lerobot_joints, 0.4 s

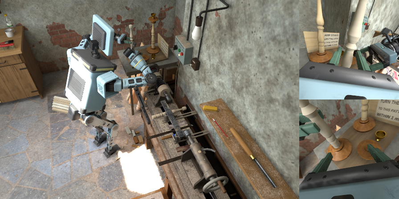R joints 109 34 -58 129 56 -87 56, 490 -49 1155, 70 43 -57, 52 -85 -1, 110. L joints 108 51 -66 119 82 -20 11, 523 48 1221, 45 -89 -3, -89 -45 -1, 44. Torso joints 417. Base. Camera -635 -1521 2450, 46 52 -72, 75 -67 -1
{"right_j1.pos": 109.5, "right_j2.pos": 33.5, "right_j3.pos": -57.8, "right_j4.pos": 129.2, "right_j5.pos": 56.4, "right_j6.pos": -86.5, "right_j7.pos": 56.3, "right_grip.pos": 100, "left_j1.pos": 107.6, "left_j2.pos": 50.6, "left_j3.pos": -65.9, "left_j4.pos": 118.8, "left_j5.pos": 81.6, "left_j6.pos": -20.5, "left_j7.pos": 11.2, "left_grip.pos": 40, "t1.pos": 417.2, "forward.pos": 0.0, "left.pos": 0.0, "turn_left.pos": 0.0}

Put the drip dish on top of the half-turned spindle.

{"right_j1.pos": 111.2, "right_j2.pos": 39.4, "right_j3.pos": -56.9, "right_j4.pos": 127.7, "right_j5.pos": 62.5, "right_j6.pos": -92.3, "right_j7.pos": 57.2, "right_grip.pos": 100, "left_j1.pos": 107.4, "left_j2.pos": 51.7, "left_j3.pos": -65.7, "left_j4.pos": 119.2, "left_j5.pos": 83.5, "left_j6.pos": -20.3, "left_j7.pos": 9.6, "left_grip.pos": 55, "t1.pos": 417.3, "forward.pos": 0.0, "left.pos": -0.2, "turn_left.pos": 0.0}
